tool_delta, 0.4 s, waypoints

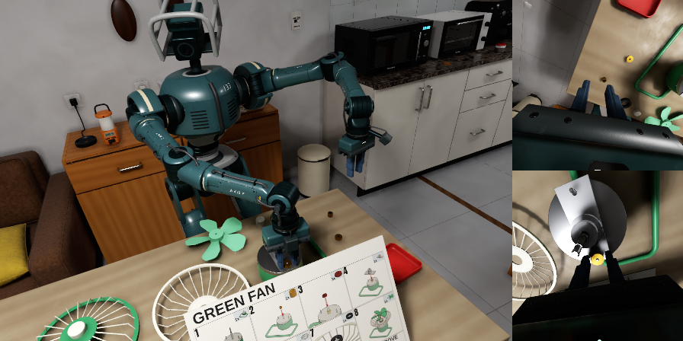R 25 665 622, 0 100 0, 96 0 30, 28. L 260 563 882, 0 100 0, -81 0 -58, 29. Base. Camera 759, -4 52 85, 100 9 0

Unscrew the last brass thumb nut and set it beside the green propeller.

R499500500500500598500 L500500500500500499500 B500500500
